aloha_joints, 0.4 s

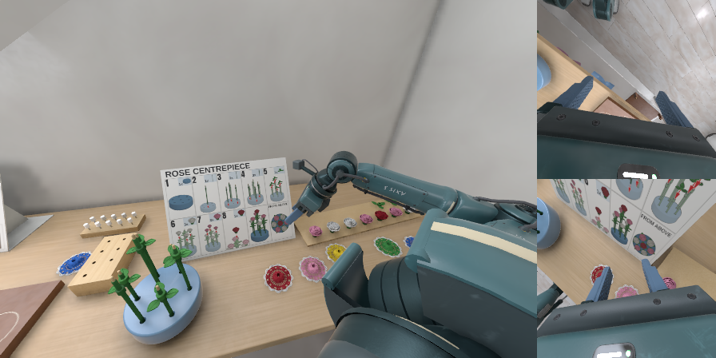R joints 120 112 -114 130 -95 70 -1, 352 -401 163, 47 19 -86, 36 -93 0, 52. L joints 126 79 -109 124 -75 100 -134, 338 331 235, 0 0 -100, 0 100 0, 110. Torso joints 370. Base. Head -43 30. Camera 96 -62 523, 64 -59 -50, -68 -73 0
[2.207, 1.371, -1.908, 2.168, -1.306, 1.739, -2.343, 1.00, 2.099, 1.947, -1.985, 2.273, -1.651, 1.223, -0.012, 0.47, 0.370, 0.000, 0.000, 0.000, -0.746, 0.519]

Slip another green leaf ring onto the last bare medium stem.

[2.207, 1.371, -1.908, 2.168, -1.306, 1.740, -2.342, 1.00, 2.069, 2.123, -1.952, 2.154, -1.807, 1.229, 0.105, 0.47, 0.369, 0.000, 0.000, 0.000, -0.745, 0.520]
